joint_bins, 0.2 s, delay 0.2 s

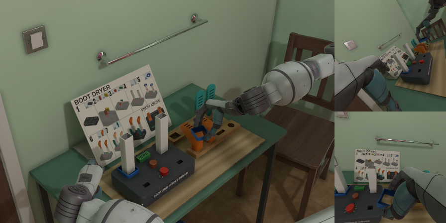R joints 63 54 -74 119 15 -76 119, 681 -198 209, 36 29 -88, 76 -65 9, 60, tips 22 15 153, 30 92 154, 6 99 155. L joints 59 29 -27 54 96 -69 -72, 867 247 214, 18 -38 -91, -38 82 -42, 119, tips 22 14 152, 30 -130 154, 6 -130 154. Torso joints 553. Base. Camera 271 1013 1183, 34 -74 -58, -91 -42 0

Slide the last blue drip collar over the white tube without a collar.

142 123 131 114 146 141 106 94 128 128 128 128 128 128 128 128 128 128 128 128 129 128 128 129 255 128 128 128 128 128 128 128 128 128 127 128 128 128
